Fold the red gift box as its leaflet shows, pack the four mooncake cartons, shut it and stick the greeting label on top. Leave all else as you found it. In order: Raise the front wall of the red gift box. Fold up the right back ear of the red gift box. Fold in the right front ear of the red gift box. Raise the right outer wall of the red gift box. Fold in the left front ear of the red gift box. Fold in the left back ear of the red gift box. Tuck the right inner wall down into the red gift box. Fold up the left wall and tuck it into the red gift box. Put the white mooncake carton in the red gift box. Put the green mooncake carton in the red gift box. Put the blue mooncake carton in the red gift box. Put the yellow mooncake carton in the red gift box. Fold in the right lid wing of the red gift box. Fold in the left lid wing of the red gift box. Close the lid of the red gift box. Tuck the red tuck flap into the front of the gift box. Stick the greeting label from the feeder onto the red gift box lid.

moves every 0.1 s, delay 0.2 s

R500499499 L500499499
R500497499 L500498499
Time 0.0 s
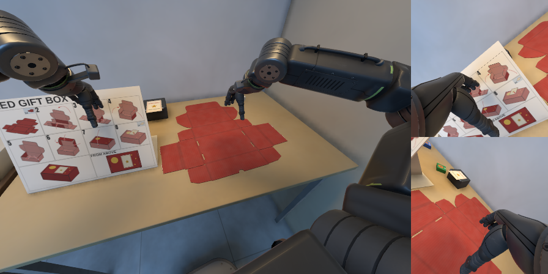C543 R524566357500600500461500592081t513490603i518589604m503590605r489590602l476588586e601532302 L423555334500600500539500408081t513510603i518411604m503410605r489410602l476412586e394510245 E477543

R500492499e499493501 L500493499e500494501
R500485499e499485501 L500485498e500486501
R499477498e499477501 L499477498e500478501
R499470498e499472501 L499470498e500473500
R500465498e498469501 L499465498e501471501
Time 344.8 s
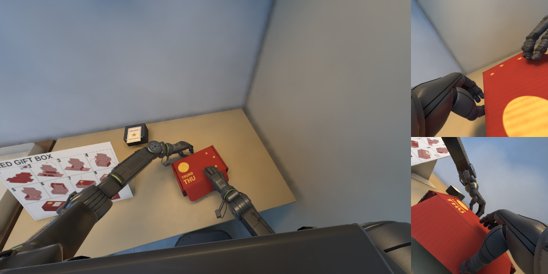C552 R504664313470584545454446570081t514493603i518589604m503590605r490590602l477588586e570622218 L478666349543590502428536440013t512474604i518448605m504448605r490447602l477445592e416608272 E494552

R513463477505500504500t500499499
R509459485506500504500
R500458499506500504500t499497500
R494462510505500503500t499496500
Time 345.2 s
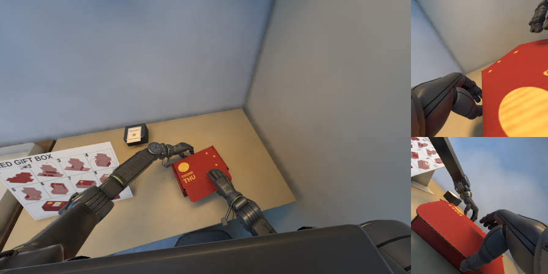C552 R509655306468581549455442568081t514494604i518589604m503590605r490590602l477588586e575617209 L478667348543590502428536440013t512473605i517448605m504448605r490447602l477445592e417609271 E494552

R493474511t499497500
R496486506
Lt502500499
hold
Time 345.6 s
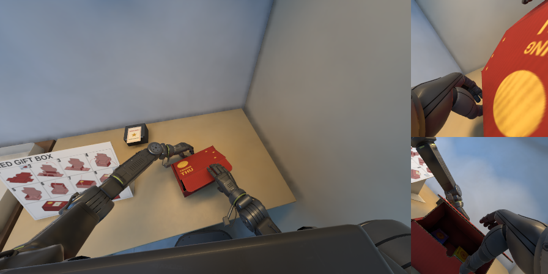C552 R508643307465578553457437565081t513490603i518589604m503590605r490590602l477588586e576616209 L478667348543590502428536440013t512474605i517448605m504448605r490447602l477445592e417609271 E494552

hold
Lt501501500
hold
hold
R500499498 L499499499
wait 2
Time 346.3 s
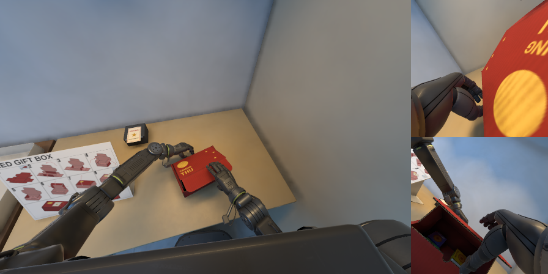C552 R507641307465577553458436564081t513490603i518589604m503590605r490590602l477588586e576616209 L478667348543590502428536440013t513474604i517448605m504448605r490447602l477445592e417609271 E494552

hold
R500499500499500499500
R499500502494500496500 L501499498t500500501
R497500505489500493500 L502499498500501500500
R496500506484501490500
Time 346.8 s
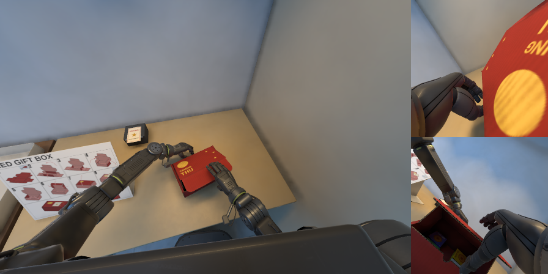C552 R507641307465577553458437565081t513490603i518589604m503590605r490590602l477588586e576616209 L478667348543590502428536440013t513474604i517448605m504448605r490447602l477445592e417609271 E494552

R495500507482501488500
R495499507481500488500
R495499507481500487500
R495499507481500488500 Lt501500499
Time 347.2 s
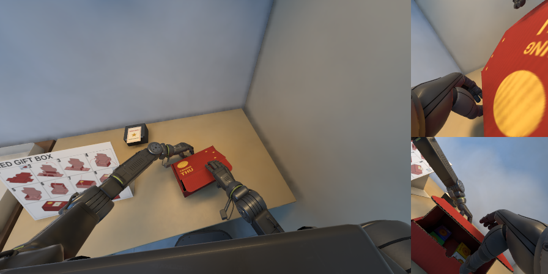C552 R506642309473587541453451573081t513490603i518589604m503590605r490590602l477588586e572619214 L478667348543590502428536441013t512474605i517448605m504448605r490447602l477445592e417609271 E494552

R495500507481500488500e482514543
R494502508481500488500e487511551 L501500498
R494504510483500488500e493508553
R496505507493500495500e502503531
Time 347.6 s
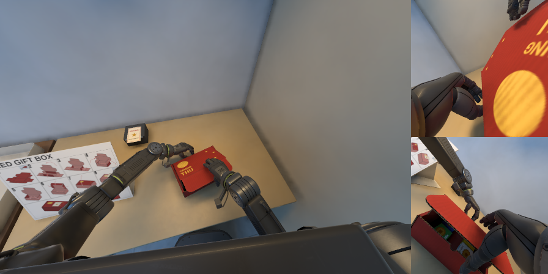C552 R505642311486597521448475581081t513490603i518589604m503590605r490590602l477588586e566624225 L478667348543590502428536441013t512474604i517448605m504448605r490447602l477445592e417609271 E494552

R499505504504500502500 L501499499
R501504501511500507500
R501504500512500508500
R500503500512500508500t499504501 Lt502500501
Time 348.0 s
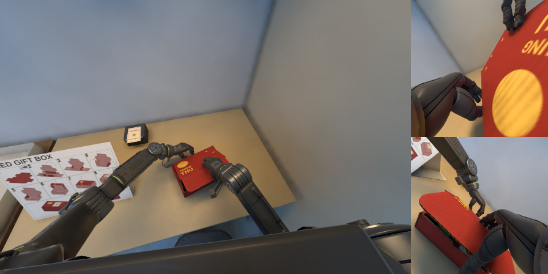C552 R504644313493599510446488583081t513487602i518589604m503590605r490590602l477588586e566626235 L478667348543590502428536441013t512474604i517448605m504448605r490447602l477445592e417609271 E494552

R500503501513500508500t499505502
R500503502516500510500 Li501499500
R499504503519500512500t499506502
R498505504521500513500 Lt503500500
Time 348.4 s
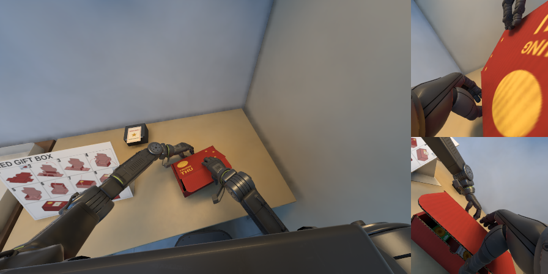C552 R503645314485596523448473581081t513487602i518589604m503590605r490590602l477588586e570625230 L478667348543590502428536441013t512474605i517448605m504448605r490447602l477445592e417609271 E494552

R498506506521500514500
R496509508520500513500
R495512511516500511500
R492514514509500506500
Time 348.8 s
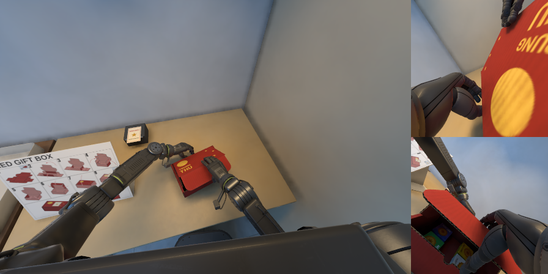C552 R502646316473587542453450573081t513489603i518589604m503590605r490590602l477588586e572623223 L478667348543590502428536441013t512474605i518448605m504448605r490447602l477445592e417609272 E494552

R491514516502500501500 Lt503500500i500500501
R492511515494500496500
R493508513488500492500i500494503
R493506511484500489500t500508502i500492503l500499501 Li501500500
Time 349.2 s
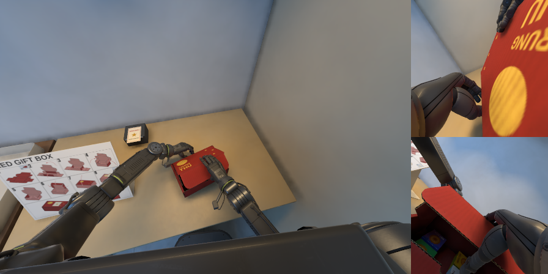C552 R500649320466578553458437566081t513488603i518594602m503590605r490590602l477588585e569623223 L478667348543590502428536441013t512474605i518448605m504448605r490447602l477445592e417609272 E494552

R493506512482500488500t500511503i500489504 Lt506501500
R493506511481500487500t499514505i499486506l500498502
R494502509481499488500t499512504i500493502 Lt505500500
R495501507481499488500t499512504i500494502e491503539
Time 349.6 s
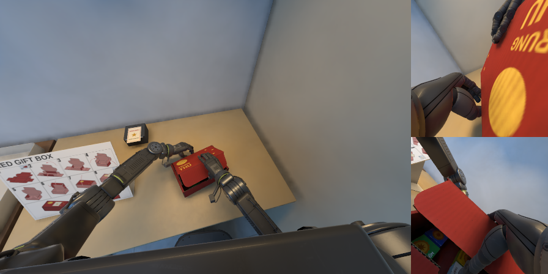C552 R498651324474587541453451573081t513485601i518590604m503590605r490590602l477589585e567625230 L478667349543590502428536441013t512474604i517448606m504448605r490447602l477445592e417609272 E494552

R496500507482500488500e490501540 Li501499500
R496499506486500491500l500501500
R497498505491500494500m501498500
R498499503
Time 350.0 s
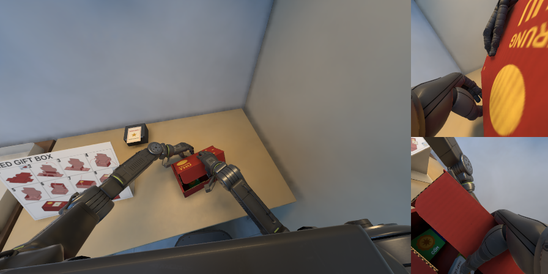C552 R497652326485596523448473581081t512491604i517590604m503591605r490590602l477587586e564627241 L478667348543590502428536441013t513474604i518448606m504448605r490447602l477445592e417609271 E494552

Rt500506501
R500500500t500505501i500496501
Rt500504501m500501500 Lt502500500i499500500
Rt500503501i500497501
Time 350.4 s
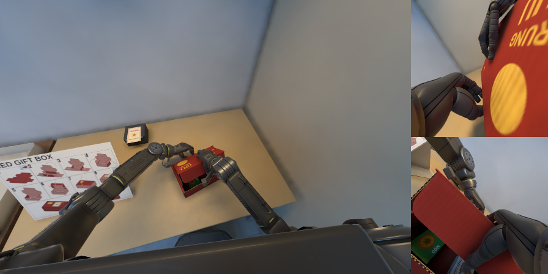C552 R496651327490598515447482583081t512492604i517587605m504589605r490590602l477587586e562627247 L478667348543590502428536441014t514474604i518448605m504448605r490447602l477445592e417609271 E494552

hold
Rt500504501i501500500
Lt501499500
R501503498t500504501i501500500
R503506497
R504511494500499500500t500503501i500501500
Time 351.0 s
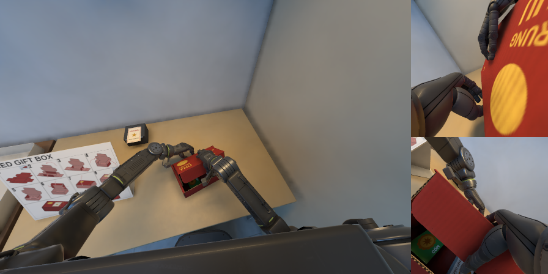C552 R496651327490598515447482583081t513491604i518586605m504590605r490590602l477587586e562627247 L478667348543590502428536441013t513474604i517448605m504448605r490447602l477445592e417609271 E494552

R506517492501499500500
R505518492
R504514493500500500500
R503510495495500497500i500498501m499499501
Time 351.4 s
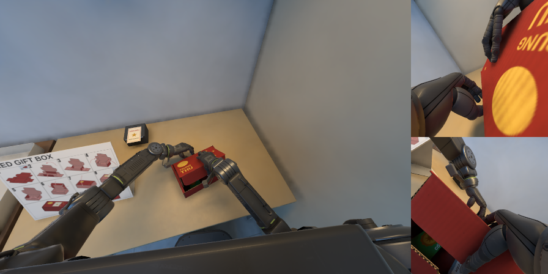C552 R497654326490598516446481582081t513490603i518589604m504590605r490590602l477587586e564627245 L478667348543590502428536441013t513473604i517448605m504448605r490447602l477445592e417609271 E494552

R502508498488500492500m499498501
R501507499483500489500m499496501
R501509499479500486500i500495502e490498538 Lt502500501
R501509499481500488500m500494502e494497537
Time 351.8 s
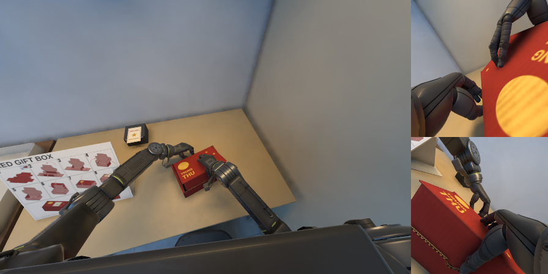C552 R498657325492599513446485583081t513490603i518592603m503593604r490590602l477587586e564627245 L478667348543590502428536441013t512473604i517448605m504448605r490447602l477445592e417609272 E494552

R501505499m500494502e497497528 Li501500500
Rt499500500i500501500 Lt501500500
R501501497497500498500t500497499
Ri500502499
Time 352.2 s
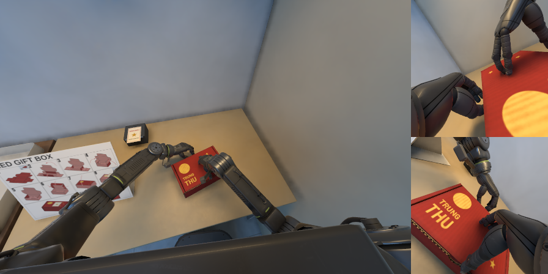C552 R498659324503600495445506584081t513493604i518587605m503591605r490590602l477587586e562626254 L479667348543590502428536441013t513474605i517448605m504448605r490447602l477445592e417609271 E494552

Rt500497499m500495501 Li499500500
R501499499500500500500 L500496500t500500499
R502490498504500503500 L499481503
R503479496509500506500 L497463507501499500500
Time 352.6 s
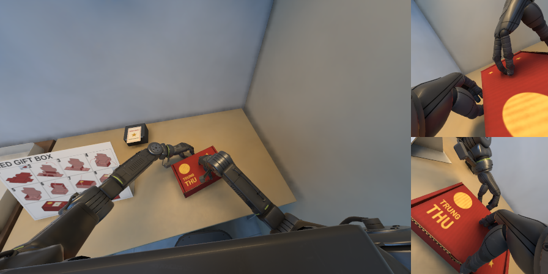C552 R499659323505600492446510583081t513490603i518586605m503590605r490590602l477587586e562626256 L479667348543590502428536441013t513473605i518448605m504448605r490447602l477445592e417609271 E494552

R506471494513498509500m500501500 L496449507t499500500e474478507
R510468493515495510500m500503499 L497446505
R514469491515492511500 L498459502
R517473491514491511500m500502499
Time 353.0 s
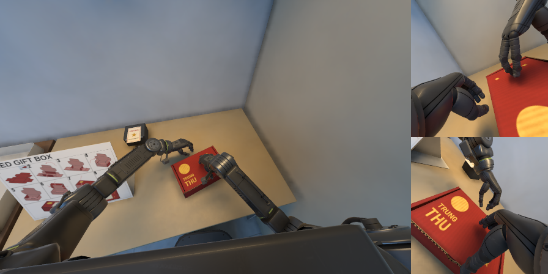C552 R499654323500600500445500584081t512490603i518585605m503586606r490590602l477587586e565626252 L478658349543590503428536441013t513473604i517448605m504448605r490447602l477445592e412606272 E494552

R514480493510493508500
L501497499
hold
hold
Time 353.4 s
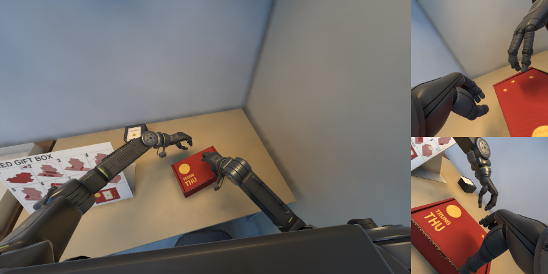C552 R503646321489598515439482577081t512489603i518585605m503589605r490590602l477587586e576623247 L477648350543590503428536440013t513473604i517448605m504448605r490447602l477445592e407601273 E494552

hold
L500499499
hold
hold
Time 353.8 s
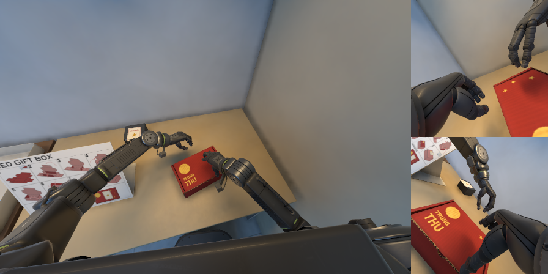C552 R504645321487598516438479576081t512489603i518585605m503589605r490590602l477587586e578623246 L477648350543590503428536441013t513473604i517448605m504448605r490447602l477445592e407601273 E494552

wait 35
R492488517502498505500t500506501i500501500m500498500r500497500l500498501 L495480490501500501500
R484476535503496510500t500512501i500495500m500492500r500492500l500494503 L490461481502500502500
R478467549504494514500t500516501i500490500m500488500r500487500l500490505 L485446474503500503500
R476463554505494516500t500513500i500490499m500488500r500487500l500489504 L484441472504500503500
R476462556505494516500t500512500i500491499m500488500r500487500l500488502 L484440470504500504500
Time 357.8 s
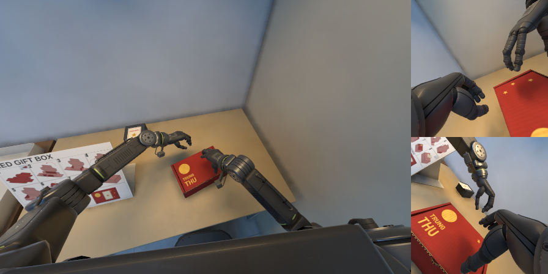C552 R502642325483597517438476575078t512495604i518584606m503587605r490586602l477583588e576623250 L476643348542591504428536441013t513473604i517448605m504448605r490447602l477445592e402599272 E494552

R476461556505494517500t500513500i500489500m500488500r500487500l500489501 L484439469504500504500e463464483
R476461556506494517500t500508500i500487500m500488500r500488500l499491500 L484439469503500503500
R476461556506494517500t500506500i500495500m500490500r500495500l499497500 L485439469503500503500
R476461556506494517500t500503500i500495500m500495500r500496500l500497500 L485439470503500503500
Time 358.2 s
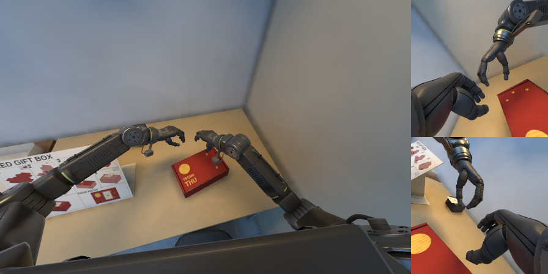C552 R494632341467593519438464569051t512509604i518573605m503573605r490572602l478570592e573620267 L471627341539592508427536442013t512473604i517448605m504448605r490447602l477445592e389588266 E494552

R476461557506494517500i500498500m501500500 L484439470503500504500
R476462557505494517500t501513497i500491499m500498499e471474546 L484438470504500504500
R477464554505495516500t500502500i500499500m500499500 L484439469504500504500
R484473538504496512500t501510498i500495499m500495499 L485439469504500503500
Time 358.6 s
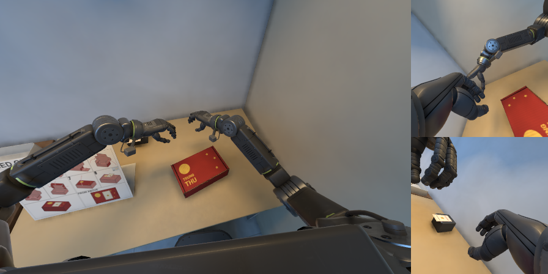C552 R484618361447582521442447561033t512517604i518562605m503562605r490563602l477563592e567613283 L465605330535593513426535443013t512473604i517448605m504448605r490447602l477445592e380577259 E494552

R491483521t500494501i500503500m500500501 L485439469503500503500
L485438469503500504500
Ri500503501 L486442471503500504500
L490458479
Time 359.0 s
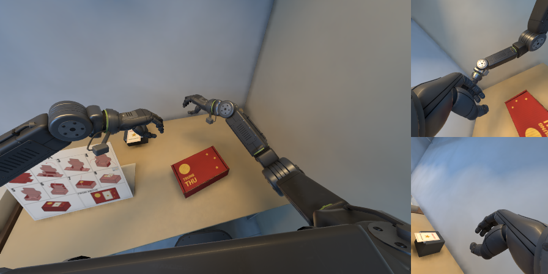C553 R478609375435573521447437556021t513525603i518558605m503560605r490562602l477563592e559606293 L459585321531594517425535444013t512473604i517448605m504448605r490447602l477445592e374566252 E494552

L495476488
hold
L500496498500500500500
hold
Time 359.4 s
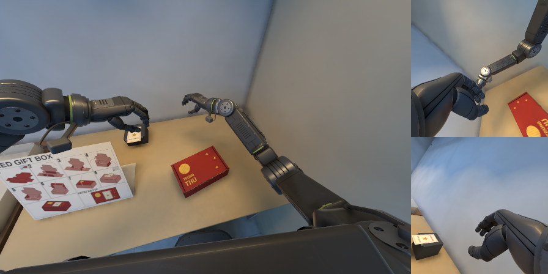C552 R478608377435573521447436556030t513518604i518561606m503561606r490562602l477563592e558606294 L455570314528594520424534445013t512473604i517448605m504448605r490447602l477445592e371559247 E494552

hold
hold
hold
R502499498 L502500499
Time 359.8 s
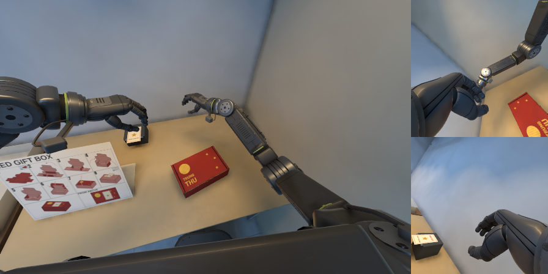C552 R478608376435573521447436556030t513518604i518561606m503561606r490562602l477563592e558606294 L455570314528594520424534445013t512473604i517448605m504448605r490447602l477445592e371558246 E494552

hold
hold
hold
hold
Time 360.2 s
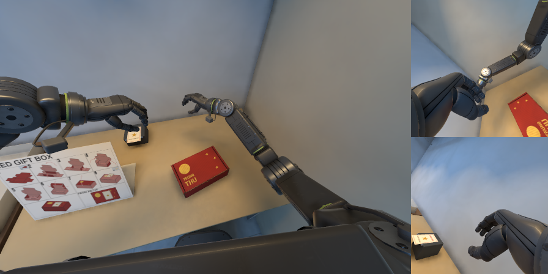C552 R478608376435573522447436556031t513518604i518561606m503561606r490562602l477563592e559606294 L455570314528594520424534445013t512473604i517448605m504448605r490447602l477445592e371558246 E494552

R502500499 B499505499
B498513498
L499499498 B497522497
B496530497
B496538496
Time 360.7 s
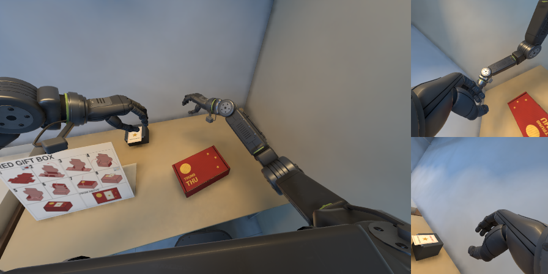C553 R478608376434572521447436556031t513518604i518561606m503561606r490562602l477563592e558606294 L455570314527594520424534445013t512473604i517448605m504448605r490447602l477445592e371558246 E494552

B495545494
B494551493
B493555493
B492559493
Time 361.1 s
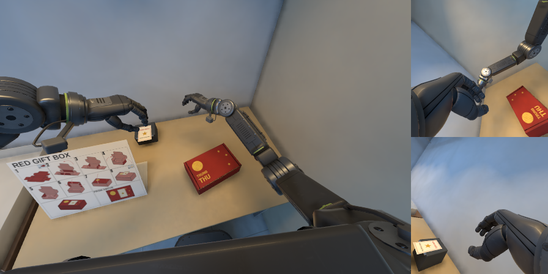C553 R478608376434572521447436556031t513518604i518561606m503561606r490562602l477563592e561606294 L455570314527594520424534445013t512473604i517448605m504448605r490447602l477445592e374558247 E494552

B492561492
B493561492
R500499499 B493560493
B493559493
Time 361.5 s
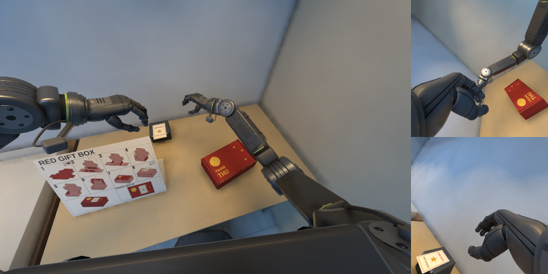C552 R478608376435573522447436556031t513518604i518561606m503561606r490562602l477563592e562606295 L455570314528594520424534445013t512473604i517448605m504448605r490447602l477445592e375558247 E494552

B493555493
B494550493
B494544494
B495538495
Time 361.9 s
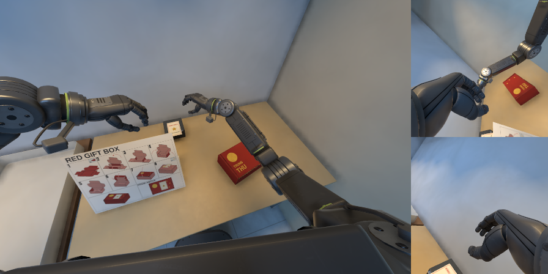C552 R478608376435573522447436556031t513518604i518561606m503561606r490562602l477563592e562606294 L455570314528594520424534445013t512473604i517448605m504448605r490447602l477445592e375559247 E494552

B496530497
B498521498
B499512498
hold
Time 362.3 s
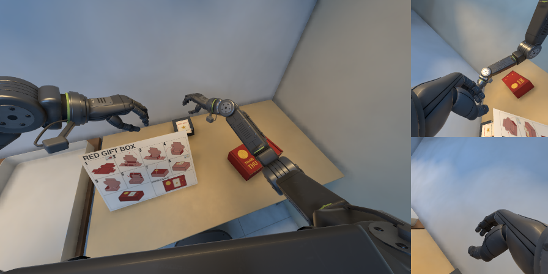C552 R479608376435573522447436556031t513518604i518561606m503561606r490562602l477563592e561606294 L456570314528594520424534445013t512473604i517448605m504448605r490447602l477445592e374559248 E494552

hold
hold
hold
hold
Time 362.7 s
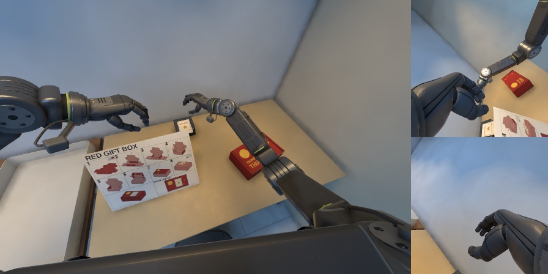C553 R479608376435572522447436556031t513518604i518561606m503561606r490562602l477563592e559606293 L456570314528594520424534445013t512473604i517448605m504448605r490447602l477445592e371559247 E494552

hold
hold
hold
hold
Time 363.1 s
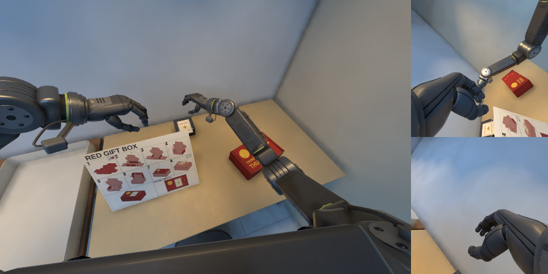C552 R478608376435573522447436556031t513518604i518561606m503561606r490562602l477563592e559606294 L455570314528594520424534445013t512473604i517448605m504448605r490447602l477445592e372558247 E494552

R501502499 L502502499
R501507498e499507501 L501507499e500509501
R501514498e499515501 L501515499e500516501
R501522499e499522501 L501522499e500524501
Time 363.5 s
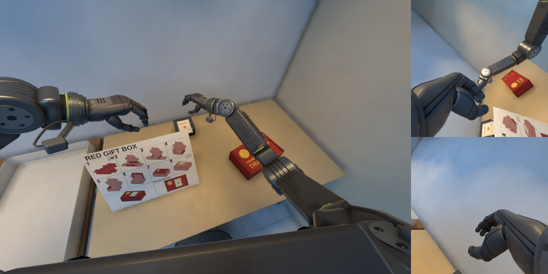C552 R478608376435573522447436556031t513518604i518561606m503561606r490562602l477563592e558606294 L455570314528594520424534445013t512473604i517448605m504448605r490447602l477445592e371558246 E494552

R501529499e498526500 L501529499e500527500
R501531499e498527500 L501531499e500528499
R501529499e499527500 L501529498e500528500
R501527499e499527501 L501527498e500528501
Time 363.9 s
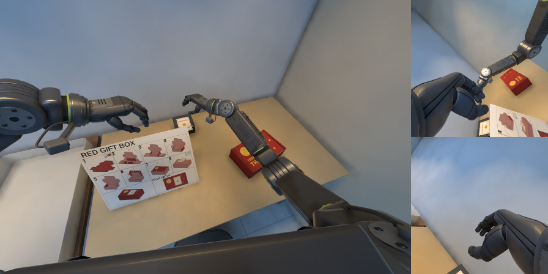C552 R478609376435573521447436556031t513518604i518561606m503561606r490562602l477563592e558605293 L455571314528594520424534445013t512473604i517448605m504448605r490447602l477445592e371558246 E494552

R501526499e499527501 L501526499e500529501
R501527499e499527501 L501527499e500529502
R501527499e499527501 L501527499e500529502
R501527499e499527501 L501527499e500528501
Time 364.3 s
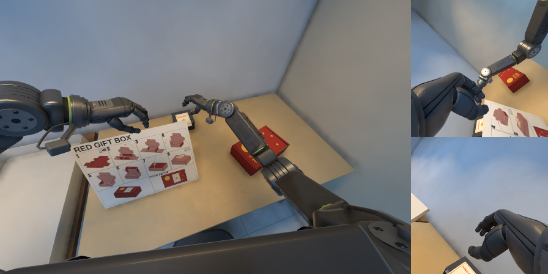C552 R478610376435573522447436556031t513518604i518561606m503561606r490562602l477563592e558605293 L455571314528594520424534445013t512473604i517448605m504448605r490447602l477445592e371558246 E494552

R501527499e499527501 L501528499e500528501
R501527499e499527500 L501528499e500528501
R501526499e499527501 L501527499e500528501
R501526499e499527501 L501526499e500529502
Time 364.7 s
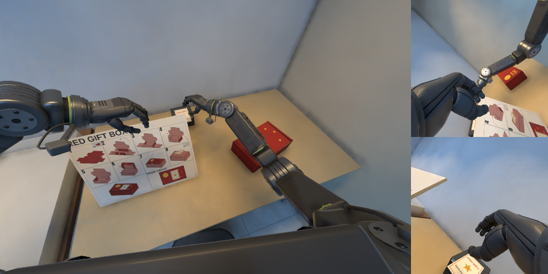C552 R478610376435573522447436556031t513518604i518561606m503561606r490562602l477563592e558605293 L455571314528594520424534445013t512473604i517448605m504448605r490447602l477445592e371558246 E494552

R501525499e499527501 L501525499e501529502
R501522499e500526502 L501522499e501528503
R501516499e500521502 L501516499e501523504
hold
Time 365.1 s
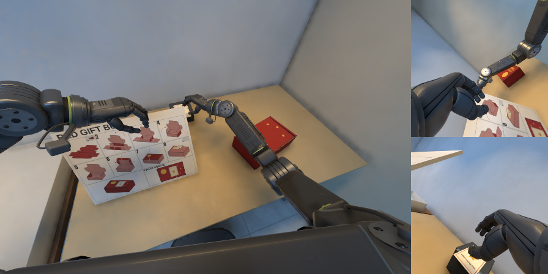C552 R478609376435573522447436556031t513518604i518561606m503561606r490562602l477563592e558605293 L455571314528594520424534445013t512473604i517448605m504448605r490447602l477445592e371558246 E494552

hold
hold
hold
R496514501503500502500
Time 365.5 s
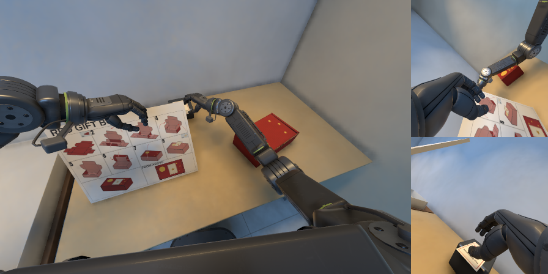C552 R478608376435573522447436556031t513518604i518561606m503561606r490562602l477563592e559606294 L455569314528594520424534445013t512473604i517448605m504448605r490447602l477445592e371558247 E494552

R491529503505500505500
R488540505507500507500
R487543507507500507500 L501500499
R488535512506501506500
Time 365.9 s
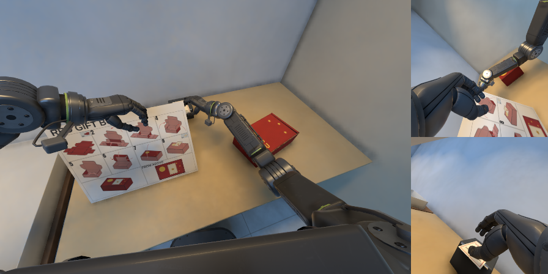C552 R476613377432570523449433553031t513518604i518561606m503561606r490562602l477563592e556607293 L455570314528594520424534445013t512473604i517448605m504448605r490447602l477445592e371559247 E494552

R488526517504501504500
R489516521503501502500
R491509522e476473523
R494504516
